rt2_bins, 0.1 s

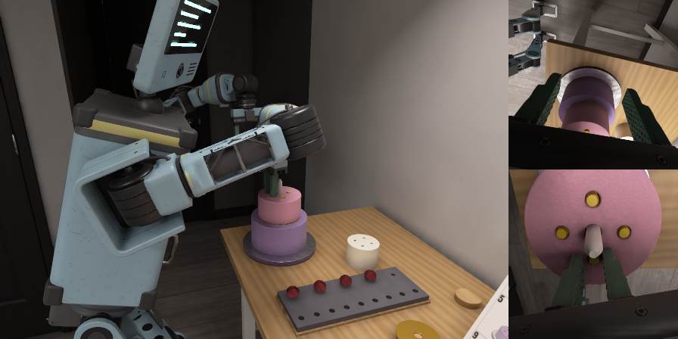R 403 38 1057, 0 0 -100, 23 -97 0, 22. L 403 287 1155, 0 -16 -99, 100 0 0, 70. Base. Camera 72 -913 1478, 27 91 -33, 96 -29 -1

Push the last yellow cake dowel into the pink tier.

0 128 127 131 128 128 128 204 128 128 128 128 128 128 93 128 128 128
